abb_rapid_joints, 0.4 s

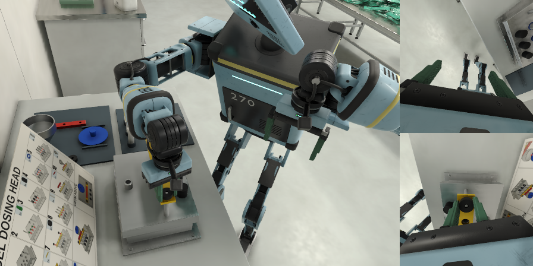R joints 116 14 -80 75 87 -99 -2, 569 -49 980, 1 1 -100, 89 -46 0, 31. L joints 142 45 -82 122 120 -102 82, 361 176 1122, -1 0 -100, 0 -100 0, 110. Torso joints 405. Base. Camera 964 227 1612, -67 -34 -65, -51 85 8
T_ROB_R: MoveAbsJ [116.2,13.6,-79.8,74.7,86.8,-98.8,-1.6], vmax, fine, tool0;
T_ROB_R: g_MoveTo 30.7;
T_ROB_L: MoveAbsJ [142.3,44.8,-81.5,121.8,120.4,-102.1,81.7], vmax, fine, tool0;
T_ROB_L: g_MoveTo 110.0;
Set_torso [405.4];
Set_base [0.0,0.0,0.0];

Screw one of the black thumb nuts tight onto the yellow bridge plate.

T_ROB_R: MoveAbsJ [116.0,13.5,-79.2,74.0,87.0,-99.4,46.0], vmax, fine, tool0;
T_ROB_R: g_MoveTo 21.6;
T_ROB_L: MoveAbsJ [142.4,44.7,-81.4,121.6,120.5,-102.3,81.8], vmax, fine, tool0;
Set_torso [404.3];
Set_base [-0.1,0.1,0.0];
